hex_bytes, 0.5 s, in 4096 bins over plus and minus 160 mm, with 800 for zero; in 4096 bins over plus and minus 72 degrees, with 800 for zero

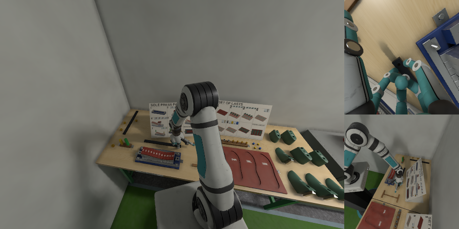R 47 814 500, 10 100 -2, -98 10 18, 92, tips 0 -125 123, 19 -6 150, -9 -13 117, 13 -18 90, -16 -5 149. Base. Camera 1634, 0 69 72, 100 0 0

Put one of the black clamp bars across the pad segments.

7E47378168058007F26948008008007D880B7F58008008008008008008278087EE800800800
